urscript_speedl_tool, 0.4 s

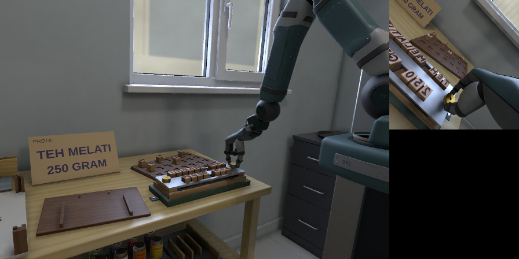R 158 295 884, 0 100 -1, -60 1 80, 11, tips 14 29 125, 17 65 126, 7 44 70. Base. Camera 365, 1 20 98, 100 -5 0

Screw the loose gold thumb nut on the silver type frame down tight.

speedl(in_tool([0.000, 0.000, 0.001, 0.00, 0.00, 0.00]), a=5)
rq_move(207)
set_thumb([-0.006, -0.044, 0.008])
set_index([-0.007, 0.040, 0.008])
set_middle([0.000, 0.000, 0.000])
set_base([0.000, 0.000, 0.000])
